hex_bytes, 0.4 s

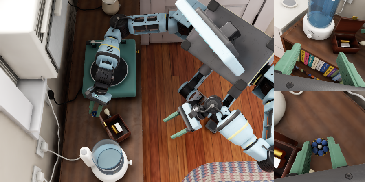R -241 1322 540, -29 77 -57, -89 0 45, 31. L 113 1187 410, -81 50 -31, -35 0 94, 68. Camera 1406, -2 90 44, 100 2 0

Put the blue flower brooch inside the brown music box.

7A55157305AD804ABEC5B8008028007FF800800610
